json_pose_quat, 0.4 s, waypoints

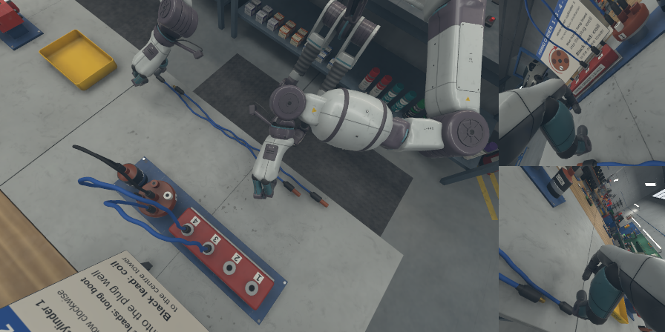R 753 -359 53, 0 -41 -91, 100 -8 4, 13, tips 25 34 133, 26 82 135, 9 54 92. L 795 213 76, 10 39 -91, -95 -23 -20, 17, tips 24 -32 134, 25 -84 135, 9 -54 92. Base. Camera 994 231 719, -31 -16 -94, -64 77 8
{"right": {"position": [0.753, -0.359, 0.053], "rotation": [0.157, 0.723, 0.658, -0.141], "gripper": 0.013, "thumb": [0.025, 0.034, 0.133], "index": [0.026, 0.082, 0.135], "middle": [0.009, 0.054, 0.092]}, "left": {"position": [0.795, 0.213, 0.076], "rotation": [0.192, -0.780, 0.591, 0.080], "gripper": 0.017, "thumb": [0.024, -0.032, 0.134], "index": [0.025, -0.084, 0.135], "middle": [0.009, -0.054, 0.092]}, "base": [0.000, 0.000, 0.000]}

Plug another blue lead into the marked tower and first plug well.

{"right": {"position": [0.729, -0.370, 0.050], "rotation": [0.199, 0.692, 0.664, -0.201], "thumb": [0.024, 0.035, 0.133], "index": [0.026, 0.081, 0.135], "middle": [0.009, 0.054, 0.093]}, "left": {"position": [0.758, 0.252, 0.056], "rotation": [0.219, -0.697, 0.659, 0.181], "thumb": [0.024, -0.031, 0.133]}}
